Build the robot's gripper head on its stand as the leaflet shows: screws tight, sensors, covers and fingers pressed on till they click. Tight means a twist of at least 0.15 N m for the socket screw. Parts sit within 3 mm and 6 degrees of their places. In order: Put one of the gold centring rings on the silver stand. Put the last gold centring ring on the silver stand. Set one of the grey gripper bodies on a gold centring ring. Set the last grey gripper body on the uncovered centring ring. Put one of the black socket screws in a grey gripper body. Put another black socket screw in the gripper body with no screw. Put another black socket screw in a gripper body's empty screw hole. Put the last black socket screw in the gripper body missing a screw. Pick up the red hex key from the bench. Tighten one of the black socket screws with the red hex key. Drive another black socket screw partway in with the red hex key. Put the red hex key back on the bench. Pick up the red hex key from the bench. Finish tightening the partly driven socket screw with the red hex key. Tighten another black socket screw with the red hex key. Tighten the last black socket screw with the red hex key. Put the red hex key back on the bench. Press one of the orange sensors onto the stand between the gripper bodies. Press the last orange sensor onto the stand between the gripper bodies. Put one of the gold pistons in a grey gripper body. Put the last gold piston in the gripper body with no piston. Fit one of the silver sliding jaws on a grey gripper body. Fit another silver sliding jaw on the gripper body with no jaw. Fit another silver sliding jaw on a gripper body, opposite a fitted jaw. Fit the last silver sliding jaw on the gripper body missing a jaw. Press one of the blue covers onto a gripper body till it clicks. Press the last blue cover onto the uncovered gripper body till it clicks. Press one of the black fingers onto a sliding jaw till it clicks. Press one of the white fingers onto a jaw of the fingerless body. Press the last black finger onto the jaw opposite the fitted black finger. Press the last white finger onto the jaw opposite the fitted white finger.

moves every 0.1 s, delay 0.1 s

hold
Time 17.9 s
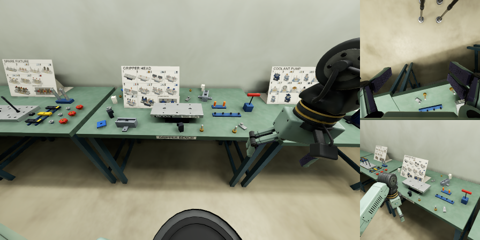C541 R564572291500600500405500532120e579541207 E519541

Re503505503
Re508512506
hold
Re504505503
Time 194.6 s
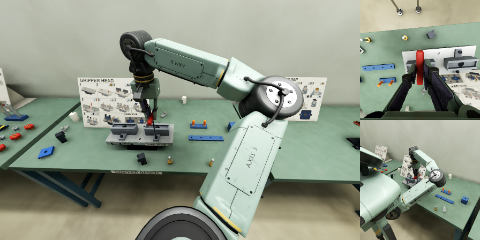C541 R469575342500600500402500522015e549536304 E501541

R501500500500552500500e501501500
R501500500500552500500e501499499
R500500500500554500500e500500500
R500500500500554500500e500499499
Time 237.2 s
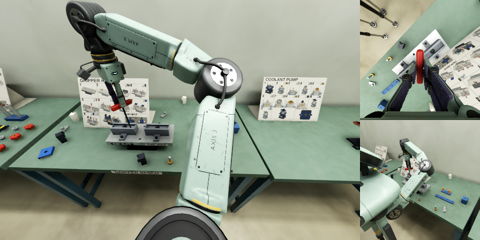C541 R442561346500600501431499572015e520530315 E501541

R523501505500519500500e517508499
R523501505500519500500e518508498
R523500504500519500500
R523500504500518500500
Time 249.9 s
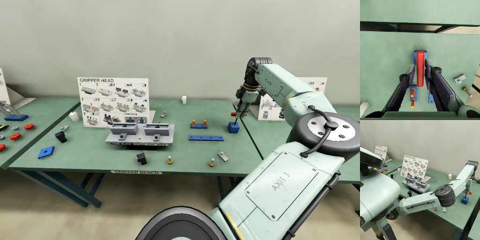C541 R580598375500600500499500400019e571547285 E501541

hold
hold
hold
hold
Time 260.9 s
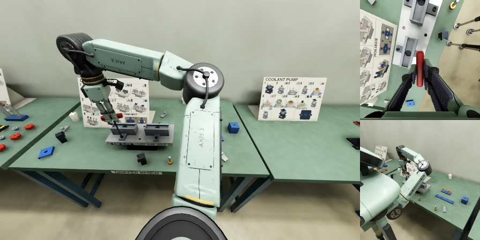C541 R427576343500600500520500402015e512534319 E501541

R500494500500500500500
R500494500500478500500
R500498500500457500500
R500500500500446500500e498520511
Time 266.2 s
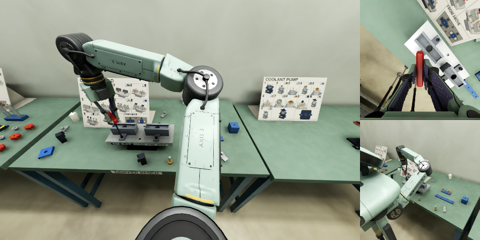C541 R427576343500600501582500557015e512537321 E501541

R500500499500532500500e499502501
R500500499500525500500e498507504
R500500500499514500500
hold
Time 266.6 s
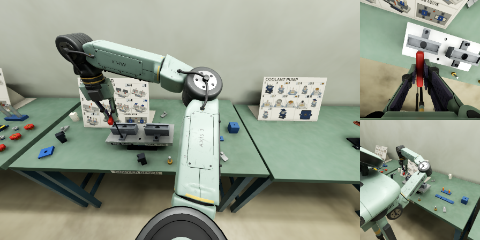C541 R427576343500600501598500519015e512537321 E501541

hold
R500500500499512500500
R500500500499522500500
R500500500499516500500
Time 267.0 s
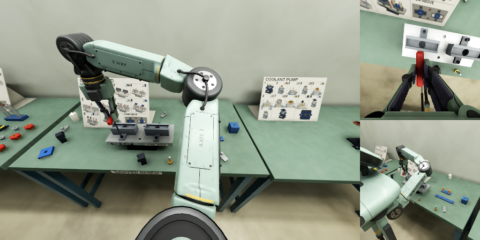C541 R427576343500600500600500504015e512536320 E501541

hold
R500500499500502499500
hold
hold
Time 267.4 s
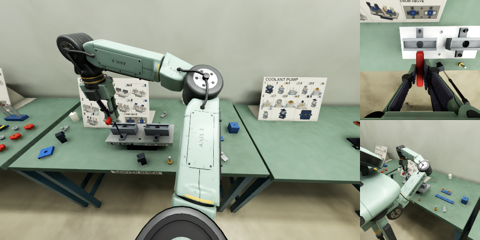C541 R427576343500600500600500495015e512535320 E501541

R500500500499493500500
R500499500499486500500
R500495499499488500500
R500492499500492500500
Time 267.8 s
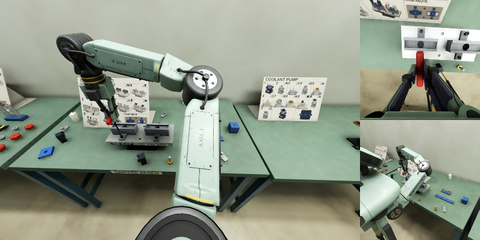C541 R427576343500600500600500505015e512536320 E501541

R500493499500478500500
R500496500500459500500
R500499501500450500500
R500499500500447500500
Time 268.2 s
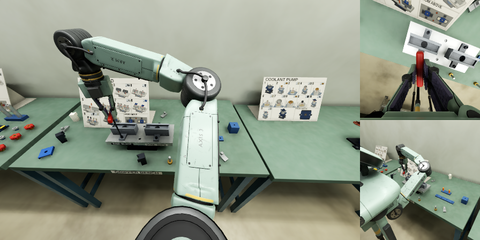C541 R427574343500600500592500539015e511538322 E501541

R500499500500448500500
R501499500500448500500
R501498500500448500500e499503501
R500498500500448500500
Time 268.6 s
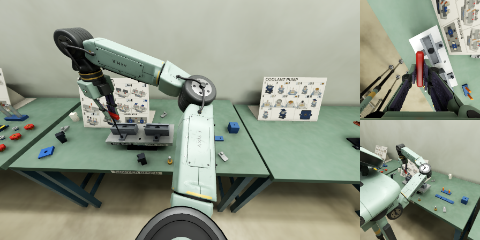C541 R427573343500600500538500593015e510544325 E501541

R500498500501448500500e499499500
R500499500500448500500e501497499
R501499500500448500500
R500498500500448500500e500499499
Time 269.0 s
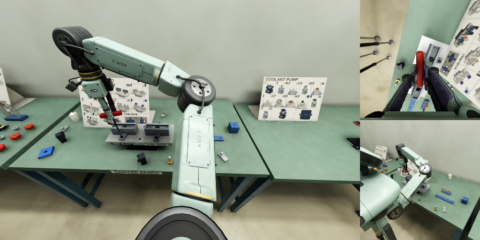C541 R427573343500600500454500589015e510544325 E501541

R500499501500447500500
R500498501500448500500e500497499
R500499500500448500500e501495498
R500498500501451500500
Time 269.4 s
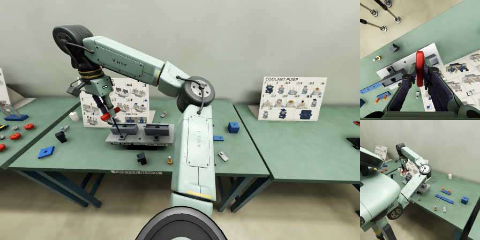C541 R427572343500600500408500540015e510544325 E501541

R500494502501469500500
R500490506500485500500
R500487512500492499500
R500485519500490499500
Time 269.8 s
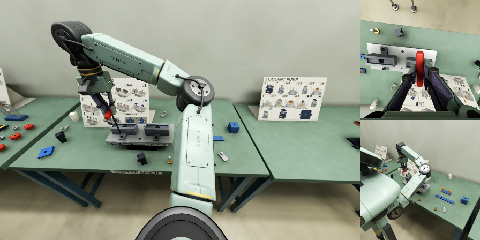C541 R427569345500600500401500490015e507543325 E501541

R500489525500487500500e490494498
R501494529500485500500e492490496
R501499531501484500500e492494498
R501504530501485500500e491501501
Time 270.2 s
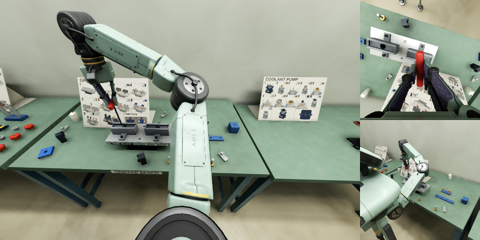C541 R428565356500600499404500470015e503540324 E501541

R500511526501487500500
R500515520501490500500
R500514511501494500500
R500510505501497500500
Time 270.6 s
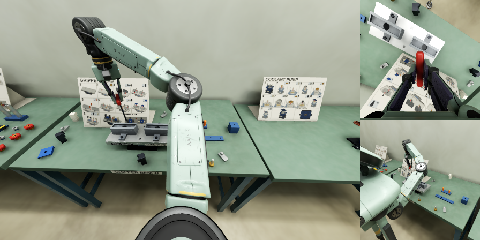C541 R428569365500600500411500455015e500543325 E501541

R500505502
hold
hold
hold
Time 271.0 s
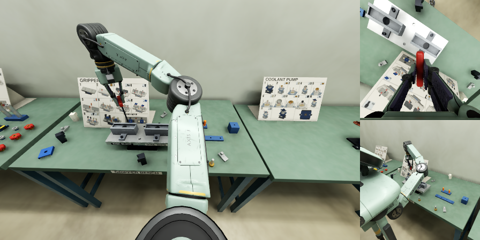C541 R428572367500600501412501453015e501544325 E501541

R500502499
R500506499
R500509500
R500509500499500501500
R501506500
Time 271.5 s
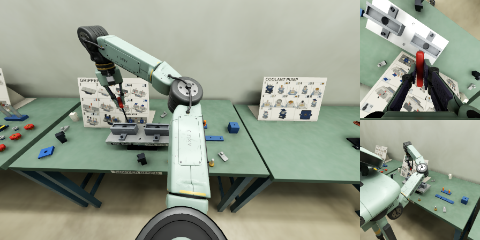C541 R428574366500600501412501452015e502545326 E501541

hold
R500501500
hold
R500501500500504500500
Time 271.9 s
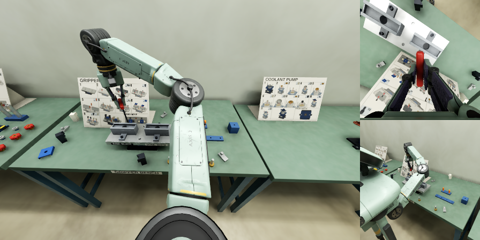C541 R428575366500600500412500452015e502546326 E501541

R500501500500522500500
R500501500500542500500
R500501500500552500500
R500501500500555500500
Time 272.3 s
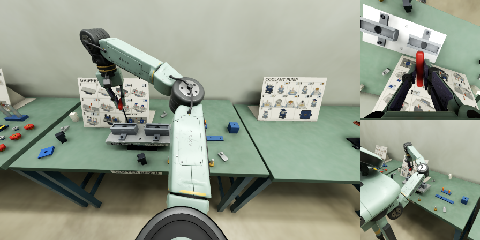C541 R428575366500600500400500493015e503544325 E501541

R500501500499554500500
R500501500499554500500
R500501499500555500500
R500501499500553500500
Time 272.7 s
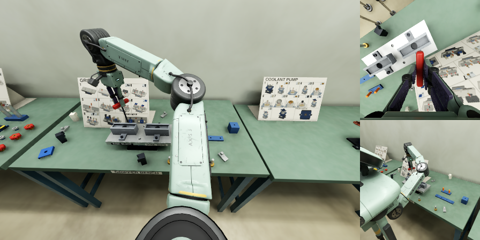C541 R428575366500600500426500567015e503541324 E501541

R500501500499555500500
R500501500499555500500
R500501499499554500500
R500501499499554500500
